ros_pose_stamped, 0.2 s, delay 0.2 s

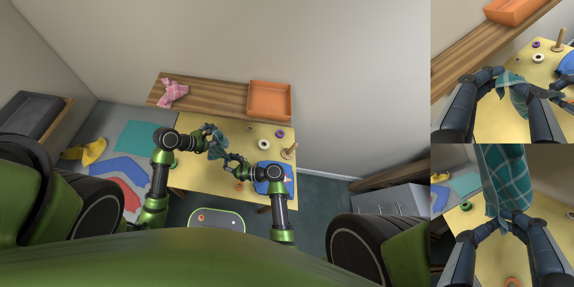R 398 -11 217, 61 63 -47, 72 -69 0, 0, tips 0 -5 142, 12 5 145, -12 5 144. L 466 62 350, 78 -41 -47, -61 -68 -41, 0, tips 0 4 142, 12 -5 145, -12 -6 144. Base. Camera 94 8 957, 45 6 -89, 13 -99 0
right_pose: {position: {x: 0.3978, y: -0.0110, z: 0.2173}, orientation: {x: -0.790, y: -0.336, z: -0.472, w: 0.199}}
right_gripper: {position: 0.0000}
right_thumb: {thumb_x: 0.0000, thumb_y: -0.0051, thumb_z: 0.1421}
right_index: {index_x: 0.0115, index_y: 0.0049, index_z: 0.1446}
right_middle: {middle_x: -0.0115, middle_y: 0.0050, middle_z: 0.1442}
left_pose: {position: {x: 0.4656, y: 0.0616, z: 0.3502}, orientation: {x: 0.758, y: -0.400, z: 0.515, w: 0.001}}
left_gripper: {position: 0.0000}
left_thumb: {thumb_x: 0.0000, thumb_y: 0.0037, thumb_z: 0.1420}
left_index: {index_x: 0.0115, index_y: -0.0047, index_z: 0.1446}
left_middle: {middle_x: -0.0115, middle_y: -0.0060, middle_z: 0.1441}
base: {forward: 0.0000, left: 0.0000, turn_left: 0.000}

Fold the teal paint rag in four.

right_pose: {position: {x: 0.3968, y: -0.0119, z: 0.2239}, orientation: {x: -0.788, y: -0.366, z: -0.469, w: 0.159}}
right_thumb: {thumb_x: 0.0000, thumb_y: 0.0101, thumb_z: 0.1335}
right_index: {index_x: 0.0115, index_y: -0.0077, index_z: 0.1388}
right_middle: {middle_x: -0.0115, middle_y: -0.0068, middle_z: 0.1383}
left_pose: {position: {x: 0.4639, y: 0.0745, z: 0.3470}, orientation: {x: 0.754, y: -0.422, z: 0.504, w: -0.026}}
left_gripper: {position: 0.0006}
left_thumb: {thumb_x: 0.0000, thumb_y: -0.0107, thumb_z: 0.1336}
left_index: {index_x: 0.0115, index_y: 0.0072, index_z: 0.1383}
left_middle: {middle_x: -0.0115, middle_y: 0.0060, middle_z: 0.1390}
base: {forward: 0.0000, left: 0.0000, turn_left: 0.001}
